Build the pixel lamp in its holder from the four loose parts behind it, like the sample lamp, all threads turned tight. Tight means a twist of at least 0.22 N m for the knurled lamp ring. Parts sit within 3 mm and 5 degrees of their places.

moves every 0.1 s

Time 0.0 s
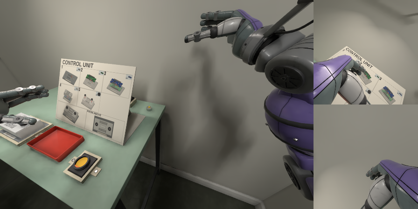C534 R528496335418503558552460576096t515488623i521606624m504606625r487607622e594568276 L416539311590513543537534413096t515512623i521394624m504394625r487393622e411599229 E496534

hold
R500498500 L500498500
R500494499e492500502 L500494500e495493494
R500488499e487498503 L500488499e493486490
R500482499e485492502 L500483499e493479490
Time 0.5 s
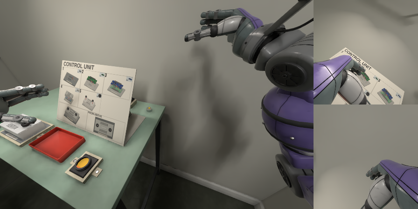C534 R528495336418503557552460576096t515488623i521606624m504606625r487607622e591570277 L416539311590513543537534413096t515512623i521394624m504394625r487393622e409599228 E496534

R500478499e487486502 L500479500e494476492
R500474500e487482503 L500473500501500500500e492473493
R500472500500500500500e487479505 L500471500e491472495
R500474500501500500500e490480503 L500474500e494475496
R500476500e492481501 L500477500e496476497
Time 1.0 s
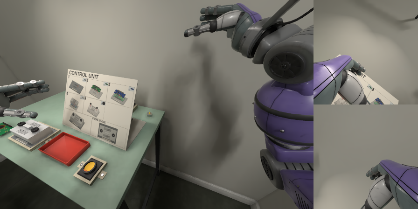C534 R527493338418503557552459575096t515488623i521606624m504606625r487607622e585572282 L416537314590512543536535414096t515512623i521394624m504394625r487393622e405596228 E496534

R500479500e493482500 L500479500e497478497
R500477499e493480501 L500477500e496477497
R500479500e494481500 L500479500e497478497
R500479500e494482499 L500480500e499478497
R500479500e494481498 L500479500e499478497
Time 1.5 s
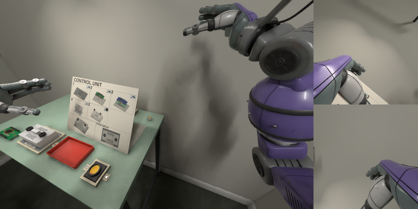C534 R527492340418503557552459575096t515488623i521606624m504606625r487607622e581573284 L416536316590512543537535414096t515512623i521394624m504394625r487393622e403596229 E496534

R500477499e494480498 L500477500e498476498
R500477499e494479498 L500477500e498476497
R500477500e494479497 L500477499e499476497
R500478500e494480496 L500478499e500476497
R500478499e494480496 L500479500e500476497
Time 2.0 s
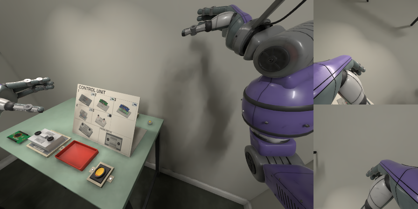C534 R527493343418503557552459575096t515488623i521606624m504606625r487607622e578574287 L415536320590512543537535414096t515512623i521394624m504394625r487393622e402595231 E496534

R500478499e493480495 L500478500e500475497
R500479500e493481494 L500479500e500475496
R500478501e492480493 L500478500e500474496
R500482501e492482491 L500481500e501475495
R500487502e492486487 L500487501e503477493
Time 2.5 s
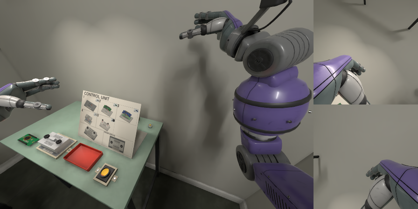C534 R527495349418503557552459575096t515488623i521606624m504606625r487607622e574577289 L415539325590512543536535414096t515512623i521394624m504394625r487393622e402595235 E496534

R500494503e492492488 L499494501e503483493
R500499503499500500500e492498494 L500499501499500500500
R499504502 L500503501
hold
R500497499
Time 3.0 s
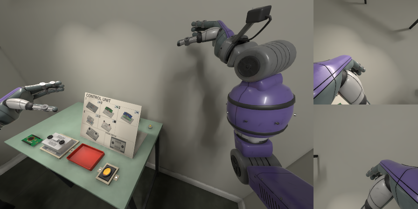C534 R526499352418503557552460576096t515488623i521606624m504606625r487607622e570579288 L415542328590513543537534413096t515512623i521394624m504394625r487393622e403595235 E496534

hold
E499501
E485507
E459520
E424537
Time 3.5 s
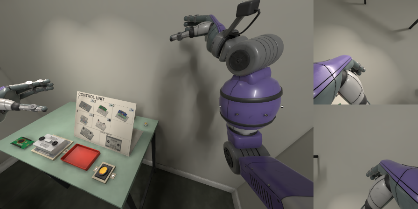C537 R516498354414503550545460580096t515488623i521606624m504606625r487607622e565578294 L407541321586513550544534417096t515512623i521394624m504394625r487393622e403594227 E491536

E391553
E368565
E358570
E362568
E380559
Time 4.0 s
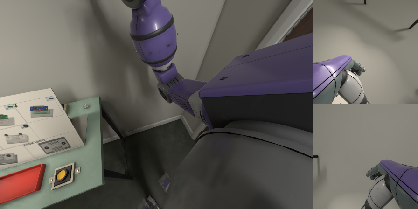C556 R432491340401503485485460590096t515488623i521606624m504606625r487607622e509571325 L369534245535513593586534463096t515512623i521394624m504394625r487393622e425587170 E452555

E412543
E448525
hold
hold
hold
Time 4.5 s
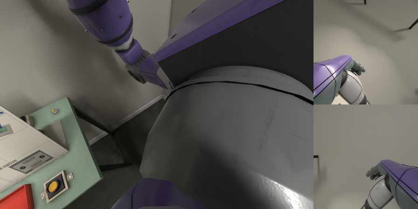C563 R408489323408503461463460584096t515488623i521606624m504606625r487607622e486569326 L369532216512513599593534485096t515512623i521394624m504394625r487393622e442585156 E438562

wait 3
E504497
E523483
E554459
E588432
E614413
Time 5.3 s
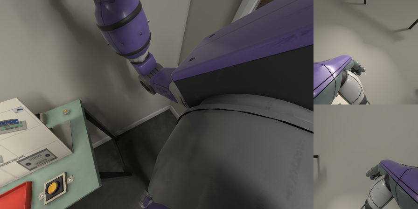C555 R425491335403503477478460589096t515488623i521606624m504606625r487607622e502571325 L368535236528513595589534469096t515512623i521394624m504394625r487393622e429587165 E448555

E624406
E615413
E587433
hold
hold
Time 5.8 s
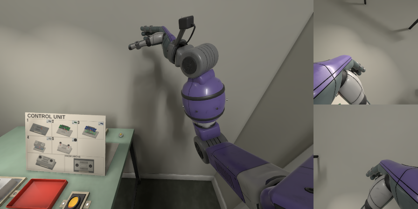C532 R488500354405503530527460588096t515488623i521606624m504606625r487607622e549580306 L389543298573513567561534428096t515512623i521394624m504394625r487393622e405596205 E478531

hold
hold
hold
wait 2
B500500502
B501499508
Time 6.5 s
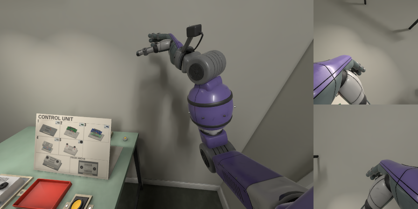C531 R491500354406503533529460587096t515488623i521606624m504606625r487607622e551581305 L391544301575513565559534426096t515512623i521394624m504394625r487393622e404596208 E480530

B501497519
B502495532
B503493544
B504491554
B505490561
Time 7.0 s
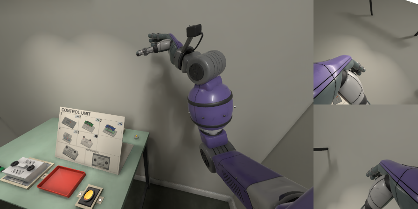C531 R491500354406503533529460587096t515488623i521606624m504606625r487607622e553580303 L391544301575512565559534427096t515512623i521394624m504394625r487393622e404596210 E480530

B506489568
B506488575
B506488578
B506488581
B507487581
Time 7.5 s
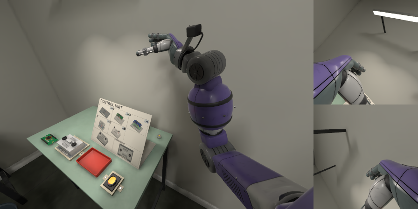C531 R491500354406503533529460587096t515488623i521606624m504606625r487607622e553580303 L391544301575512565559534427096t515512623i521394624m504394625r487393622e404596210 E480530

B507487580
B506488577
B505489571
B505490565
B505491556
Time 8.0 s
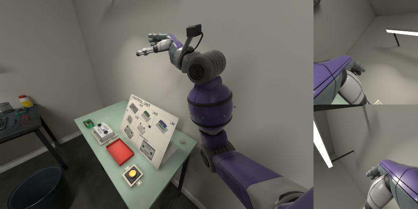C531 R491500354406503533529460587096t515488623i521606624m504606625r487607622e553581304 L391543301575512565559534427096t515512623i521394624m504394625r487393622e404596210 E480530

B504493547
B503494537
B502496525
B501498514
hold
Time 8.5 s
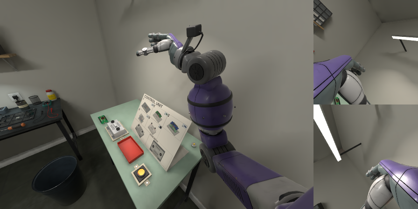C531 R491500354406503533529460587096t515488623i521606624m504606625r487607622e551580305 L391543301575513565559534426096t515512623i521394624m504394625r487393622e404596208 E480530

hold
hold
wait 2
Rm500498500
Ri498500500m500481499r500489501
Ri496500500m500456485r500458494
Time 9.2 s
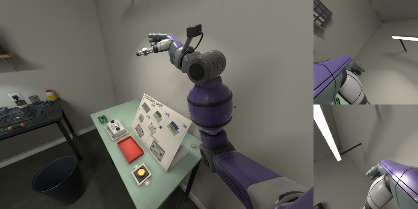C531 R491500354406503533529460587096t515488623i521606624m504602625r488605622e551580305 L391544301575513565559534426096t515512623i521394624m504394625r487393622e404596208 E480530

Ri495500500m502444462r502436467
Rm502457456r503448447
Ri498500500m502481468r502476456
Rr501496478
Rm500499494r500499493
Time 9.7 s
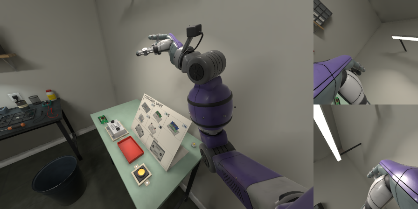C531 R491500354406503533529460587071t515488623i516605624m506544579r490540571e551580305 L391544301575513565559534426096t515512623i521394624m504394625r487393622e404596208 E480530

Ri500499500m500500495r500500495
R503504499501500499500t500506501i499494501
R508510499502499496500t500511501i499489501
R519521498503498492500t500512501i500486501
R530533497505496487500t500513500i500486500
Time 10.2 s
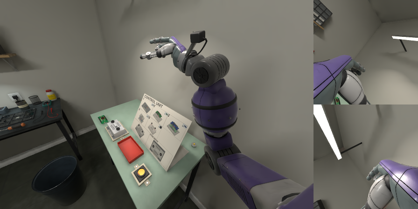C531 R495504354406508532526456586056t515498624i515594625m506544574r490540566e558583302 L391544301575512565559534426096t515512623i521394624m504394625r487393622e404596208 E480530

R539543496505496482500t500512500i500494500
R543545497504497479500t500506500i500495500
R545547498502498478500t500503500
R546546499501499478500t500508500i501490500m500500499r500500499
R547547500499501477500t500502500i500498500m501500500e546492463
